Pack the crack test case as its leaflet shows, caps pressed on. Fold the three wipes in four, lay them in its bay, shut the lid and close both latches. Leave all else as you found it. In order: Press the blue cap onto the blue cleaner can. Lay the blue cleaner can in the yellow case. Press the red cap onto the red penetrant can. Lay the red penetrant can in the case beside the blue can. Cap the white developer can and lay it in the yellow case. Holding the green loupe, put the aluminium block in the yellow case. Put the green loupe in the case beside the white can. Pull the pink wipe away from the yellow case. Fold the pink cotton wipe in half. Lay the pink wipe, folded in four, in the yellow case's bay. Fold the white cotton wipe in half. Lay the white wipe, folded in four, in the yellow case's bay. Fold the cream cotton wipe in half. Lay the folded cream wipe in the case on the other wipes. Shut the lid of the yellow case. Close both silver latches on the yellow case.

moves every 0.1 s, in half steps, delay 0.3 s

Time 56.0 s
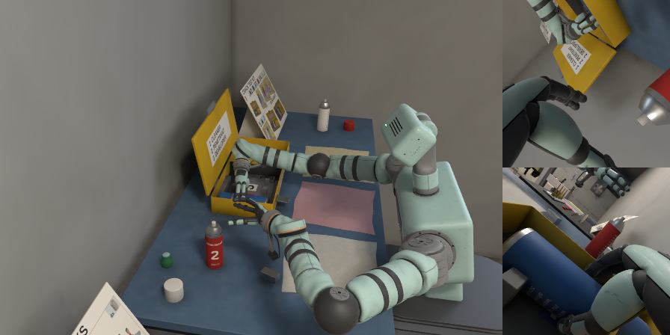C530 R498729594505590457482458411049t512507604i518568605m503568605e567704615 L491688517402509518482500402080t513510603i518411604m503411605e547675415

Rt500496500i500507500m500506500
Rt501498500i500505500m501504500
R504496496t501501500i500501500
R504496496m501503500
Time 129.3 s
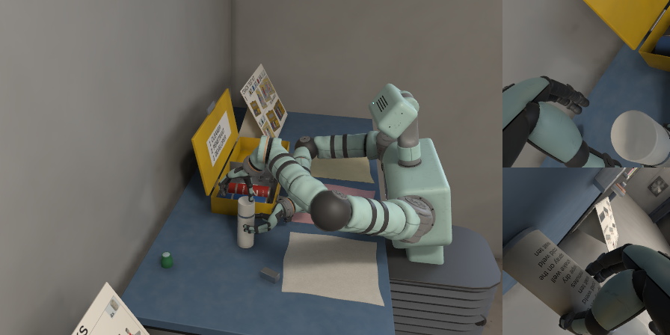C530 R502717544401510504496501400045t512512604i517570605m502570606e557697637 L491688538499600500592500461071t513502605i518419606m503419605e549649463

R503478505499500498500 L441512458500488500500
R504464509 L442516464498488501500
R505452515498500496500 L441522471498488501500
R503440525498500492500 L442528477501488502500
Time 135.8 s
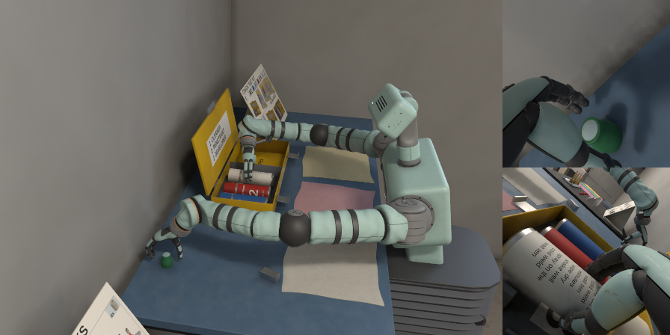C530 R504725629508596473481474405045t513512604i518570605m503570605e575697667 L441729519500600500600500490071t513502605i518419606m503419605e533678487

R502504499e492510488 Le499498512
R504504498
R504502498
R504504498
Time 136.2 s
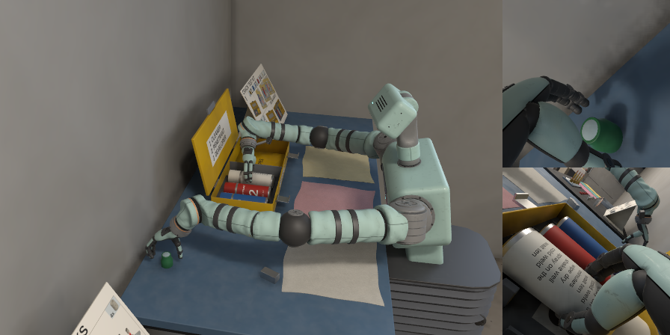C530 R504726629508596472481474405045t513512604i518570605m503570605e574700666 L441729519500600500600500490071t513502605i518419606m503419605e533678487

R504502498
R504502498
R502502499
R502502499
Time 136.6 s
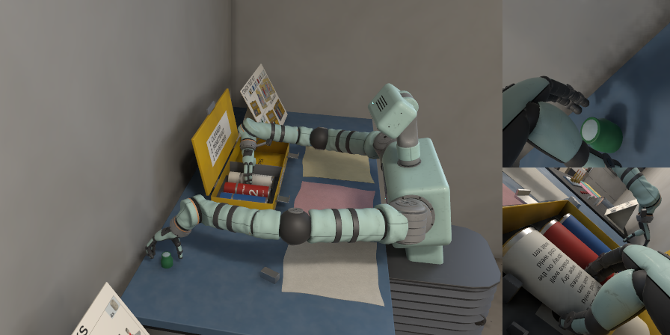C530 R504728629508596473481474405045t512512604i518570605m503570605e574700665 L441729519500600500600500491071t513502605i518419606m503419605e533677487

hold
hold
R504500498
hold
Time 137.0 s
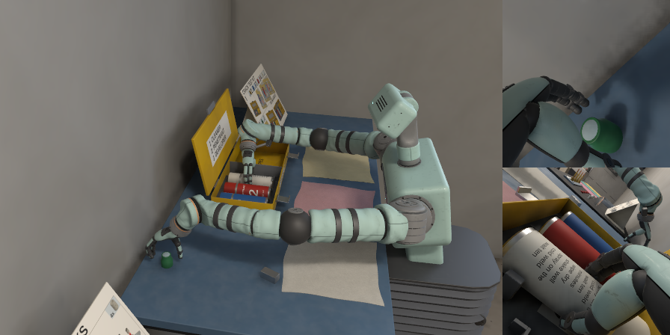C530 R504729629508596472481474405045t512512604i518570605m503570605e574701665 L442729519500600500600500490071t513502605i518419606m503419605e533677487

Rt504533490i499478495m501488498
hold
R504496498
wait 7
Rt505532491i499479496m500489498
Rt502516497i499490499m500495499 Lt500496500i500504500m500505500
Rt499500500i500501500m500500501
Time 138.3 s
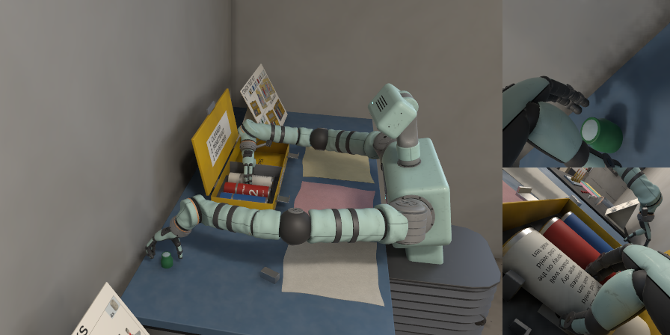C530 R504729629508596473481474405045t512512604i517570605m504570605e574701665 L441729519500600500600500491071t513502605i518419606m503419605e533677487

Rt500499500m500501500 Lt500496500i500504500
Rt500499500i500502500m500502500 Lt499496500i500504500m500505500
Rt500499500i500502500m500502500 Lt499496500i500504500m500505500
Rt500498500i500503500m500503500 Li500504500m500505500
Rt501491500i500506500m500506500 Lt500496500i500504500m500505500
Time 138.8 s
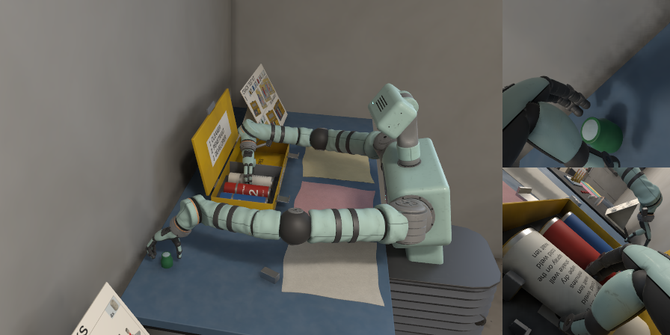C530 R504729629508596472481474405050t512509604i517572605m504572606e574701665 L441729519500600500600500491061t513498605i518424606m503424605e533677487

Rt501493500i500504500m500504500 Li500504500m500505500
Rt500496500i500501500m500501500 Lt500496500i500504500m500505500
Rt500501500i500498500m500498500 Lt500497500i500504500m500505500
Lt500496500i500505500m500505500
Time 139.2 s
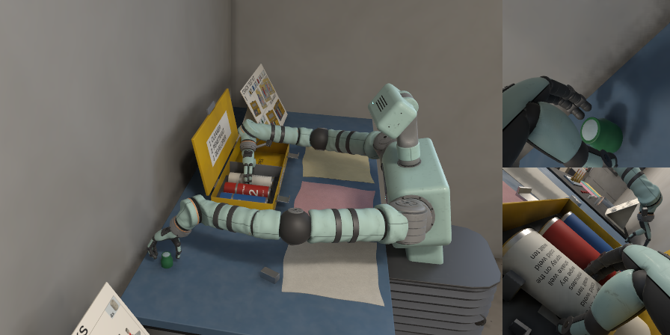C530 R504729629508596472481474405061t513503605i517577605m504577606e574701665 L441729519500600500600500490051t513494605i518429606m503430605e533677487

Lt500496500i500505500m500505500
Lt500496500i500505500m500505500
Lt500496500i500506500m500505500
Lt500496500i500506500m500505500
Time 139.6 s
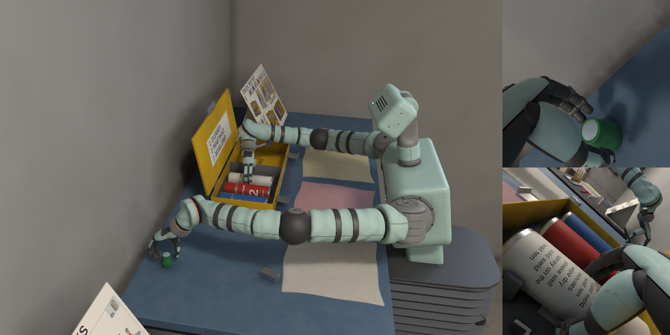C530 R504729629508596472481474405059t513504605i517575605m504575606e574701665 L441729519500600500600500490042t513490605i518434606m503436605e533677487

Lt500495500i500506500m500505500
Lt500495500i500506500m500505500
Lt500495500i500506500m500506500
Lt500495500i500506500m500506500
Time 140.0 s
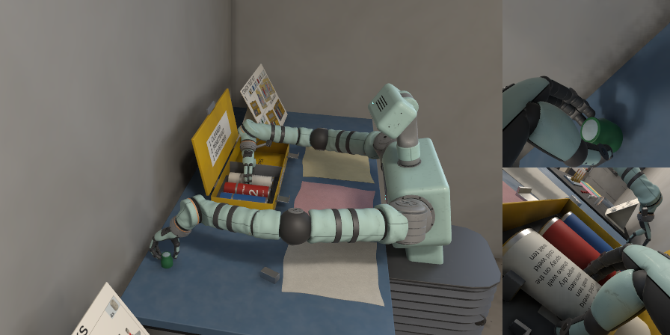C530 R504729629508596472481474405058t513504605i517575605m504575606e574701665 L441729519500600500600500490031t513485605i518441606m503442605e533677487

Lt500497500i500506500m500506500
Lt500496499i500503499m500501499
Lt501490498i500505498m500502498
Lt501484496i500507497m500503498
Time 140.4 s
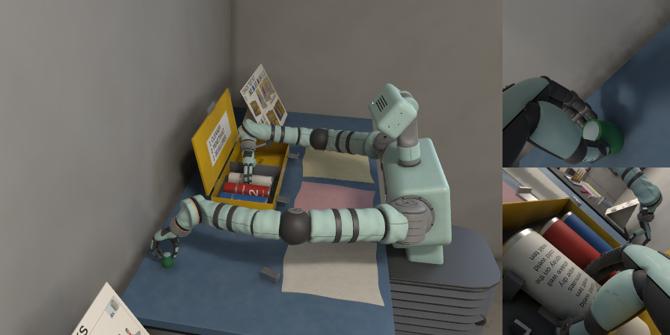C530 R504729629508596472481474405058t513504605i517575605m504575606e574701665 L441729519500600500600500490023t513483605i518446606m503447606e533677487

Lt501484496i500508497m500505498
Lt501484496i499510497m500506498
hold
hold
R504494500 L506494499m501506498
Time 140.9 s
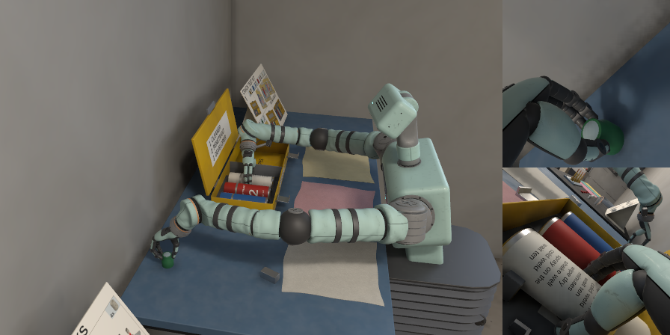C530 R504729629508596472481474405058t513504605i517575605m504575606e574701665 L441729519500600500600500490021t513481604i518447605m503447605e533677487

R504488500 L506490499
R509476500 L506486499
R513462498501500502500 L505482497
R516450492503502501500 L507476496
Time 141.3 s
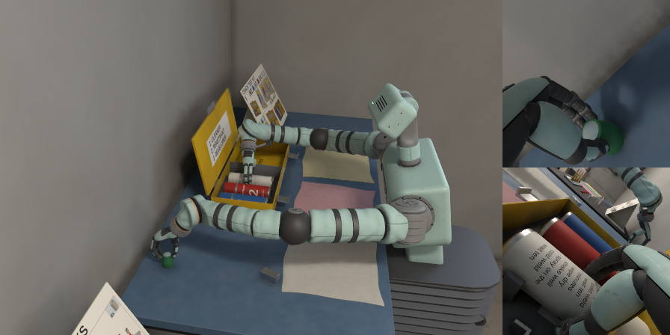C530 R504728629508596472481474405058t513504605i517575605m504575606e575700665 L442729519500600500600500491021t513481604i517447605m503447605e533677487

R521442483503504501500 L507472496
R526440467504508500500 L507470496
R530444452507510501500 L509468496
R531452436507510501500 L511468495
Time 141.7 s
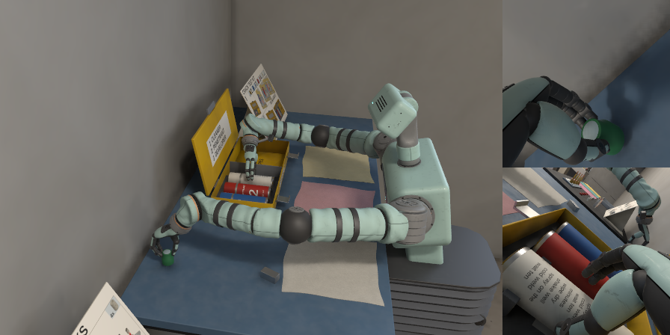C530 R507720628507596474480476405058t513504605i517575605m504575606e577697669 L442725519500600500600500491021t513481604i517447605m503447606e533675486

R531458422507512501500 L510470493
R526468413507514501500 L511470490
R522476409506512499500 L511468490
R517484404506512499500 L513468489
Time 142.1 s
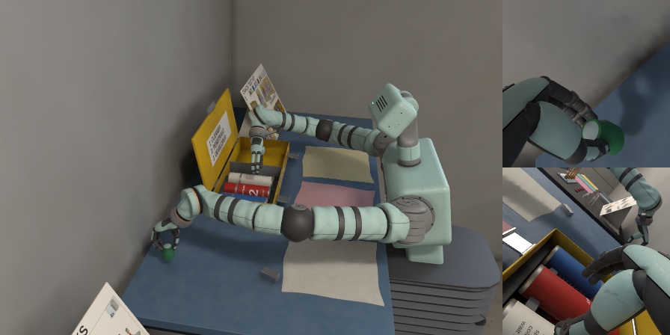C530 R512709617505598479473481406058t513504605i517575605m504575606e579693672 L443719518500600500600500490021t513481604i517447605m503447606e534671484

R514488402507512501500 L514470488
R512492398507512501500 L516468488
R510496399507512501500 L518466487
R510496399506510504500 L518466487
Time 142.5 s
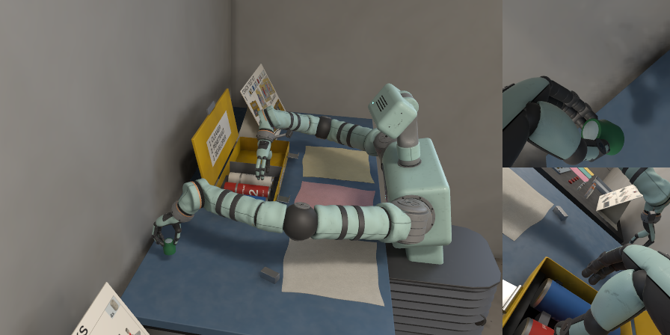C530 R516705597503599485464487408058t513504605i517575605m504575606e574689667 L445713516500600500600500491021t513481604i517447605m503447606e536668480

R510496399506510504500 L519468484
R510498399507512501500 L519468484
R509498397507512501500 L520466486500498500500
R510498399507512501500 L521466483e508480489
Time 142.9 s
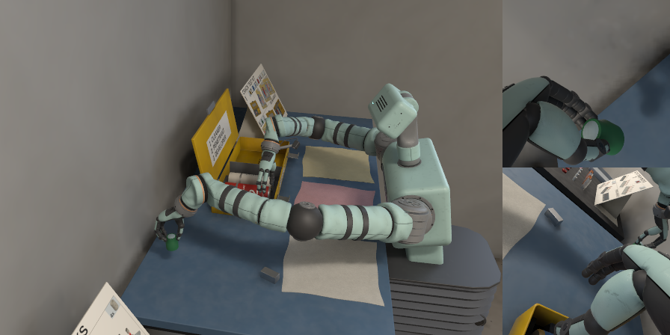C530 R518705575501600491456492410058t513504605i517575605m504575606e564685656 L448706513500600500600500490021t513481604i517447605m503447606e538664475

R511502401505510502500 L521466483
R507506403505508502500 L520466486
R506510403504506503500 L520466486
R506518403501506502500 L522466485
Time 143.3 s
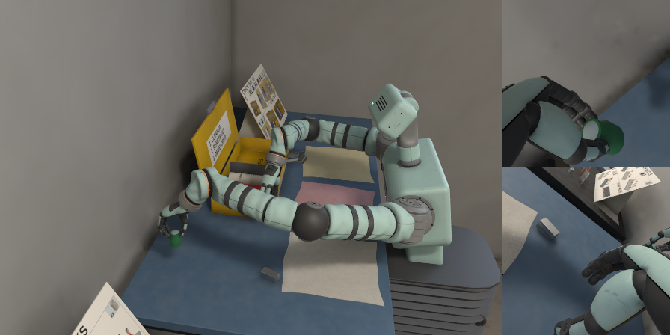C530 R519705553501600497448498414058t513504605i517575605m504575606e556679638 L451700509500600500600500491021t513481604i517447605m503447606e541660470

R506524403501504502500 L521466483
R505526406 L520466486
R502528410 L520466486
R502524423 L519470488
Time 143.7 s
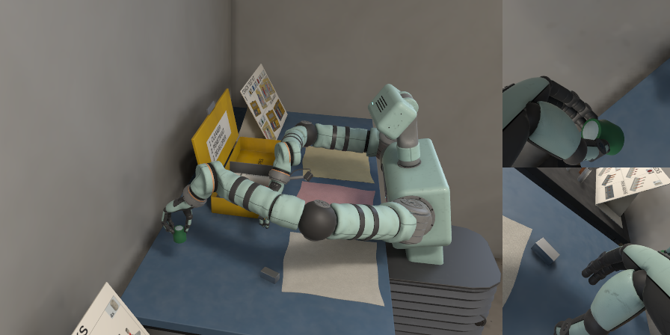C530 R520709531500600499445500417058t513504605i517575605m504575606e552677618 L455693505500600500600500491021t513481604i517447605m503447606e544657466

R504520440 L515476490
R504512462 L511484495
R503506479 L506490499
R502502490 L505492502
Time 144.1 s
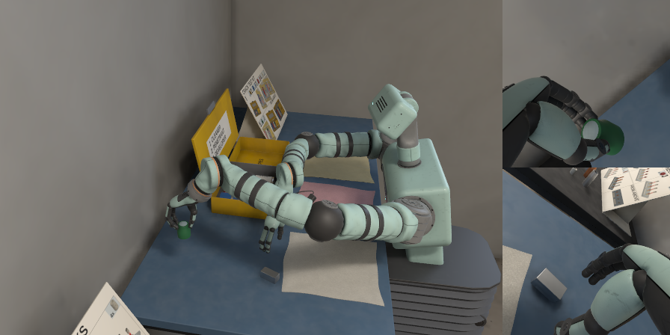C530 R521715512500600500444500417058t513504605i517575605m504575606e553680601 L459687502500600500600500491021t513481604i517447605m503447606e547654463

hold
Lt500485497i500510497
hold
hold
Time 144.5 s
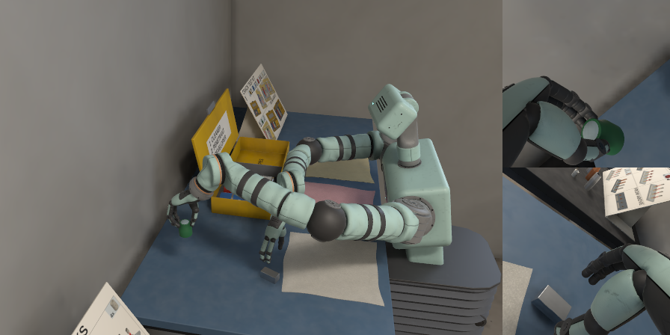C530 R520716508500600500444500417058t513504605i517575605m504575606e553680598 L459685501500600500600500491021t513481604i517447605m503447606e547654463

hold
R503498505 L502496504
hold
R502496504
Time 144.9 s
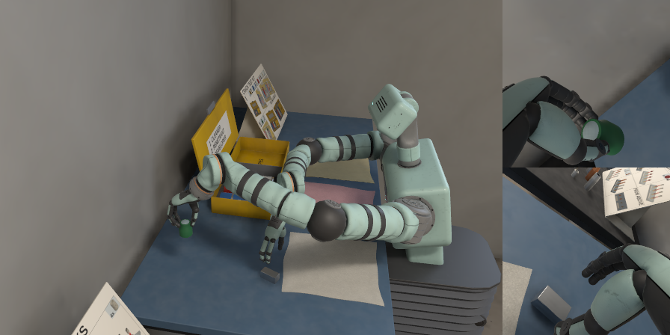C530 R520716508499600500444499417058t513504605i517575605m504575606e553680598 L459685501500600500600500491021t512481605i518447605m504447606e547654463

R502496504 L504496503
hold
hold
R502502499
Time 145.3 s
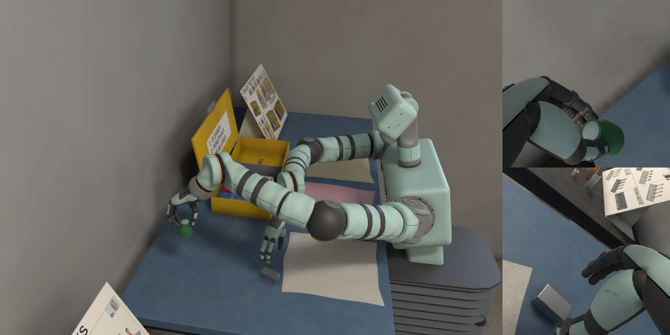C530 R520717508499600500444499417058t513504605i517575605m504575606e553680599 L459685501500600500600500491021t512481605i518447605m504447606e547654463

R501512497
R497526495500502500500
R496536493 Lt502485496i499509497
R497540495
R498540496500500500500
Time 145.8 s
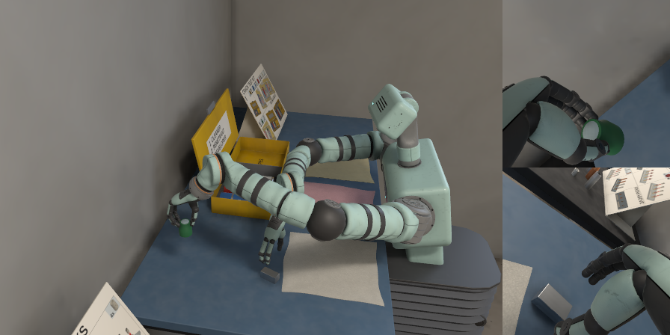C530 R520719507500600500444499417058t513504605i517575605m504575606e553682598 L459685501500600500600500491021t512481605i518447605m504447606e547654463

R499536498 L504496503
R502530499
R503520501
R504512503
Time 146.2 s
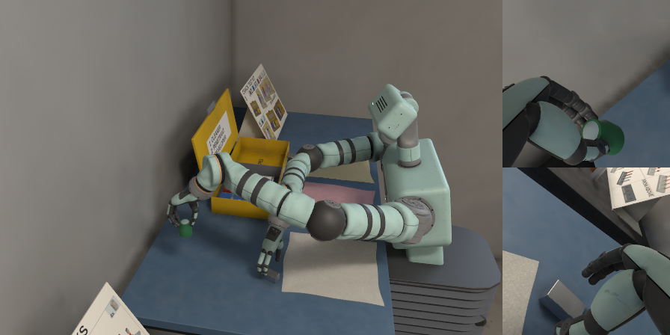C530 R519728506500600500444500417058t513504605i517575605m504575606e554688596 L459685501500600500600500491021t513481605i518447605m504447606e547654463

hold
hold
hold
Rt500504500i500494500m500495500
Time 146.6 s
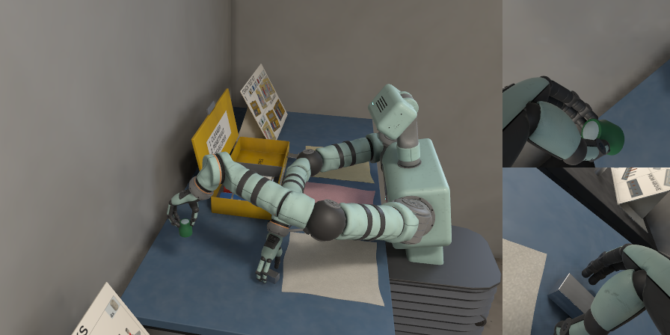C530 R519733506500600500444500417058t513504605i517575605m504575606e554690596 L459685501500600500600500491021t513481605i518447605m504447606e547654463

hold
Rt500504500m500495500
Rt500504500i500495500m500495500
Rt500504500i500495500m500495500
Rt500504500i500495500m500495500
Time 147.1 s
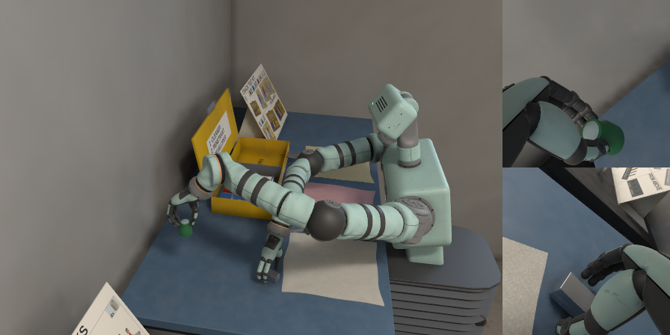C530 R519733506500600500444500417051t513507605i517570605m504571606e554690596 L459685501500600500600500491021t513481605i518447605m504447606e547654463

Rt500504500i500495500m500494500
Rt500504500i500495500m500494500
Rt500504500i500495500m500494500
Rt500504500i500495500m500494500
